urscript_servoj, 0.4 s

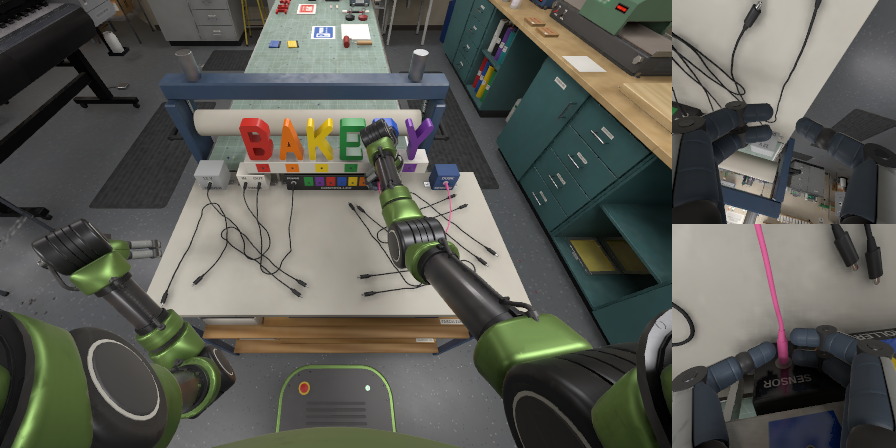R joints -9 49 51 -33 -99 -87, 740 -154 36, 6 14 -99, -4 99 13, 13, tips 0 -16 129, 12 14 130, -12 14 131. L joints 43 7 134 -11 -104 -121, 425 488 132, 48 -12 -87, -10 98 -19, 21, tips 0 20 130, 12 -18 131, -12 -18 131. Torso joints 542. Base. Head 0 55. Camera 107 1 717, 57 0 -82, 0 -100 0
servoj([-0.1621, 0.8514, 0.8946, -0.5734, -1.7333, -1.5232]) # right
rq_move(228) # right
set_thumb([0.000, -0.016, 0.129]) # right
set_index([0.012, 0.014, 0.130]) # right
set_middle([-0.012, 0.014, 0.131]) # right
servoj([0.7490, 0.1237, 2.3406, -0.1917, -1.8131, -2.1037]) # left
rq_move(213) # left
set_thumb([0.000, 0.020, 0.130]) # left
set_index([0.012, -0.018, 0.131]) # left
set_middle([-0.012, -0.018, 0.131]) # left
set_torso([0.542])
set_base([0.000, 0.000, 0.0000])
set_head([-0.0013, 0.9597])

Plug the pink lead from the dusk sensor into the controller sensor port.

servoj([-0.1603, 0.8396, 0.9066, -0.5666, -1.7372, -1.5009]) # right
rq_move(221) # right
set_thumb([0.000, -0.017, 0.130]) # right
set_index([0.012, 0.016, 0.130]) # right
set_middle([-0.012, 0.017, 0.130]) # right
set_middle([-0.012, -0.019, 0.131]) # left
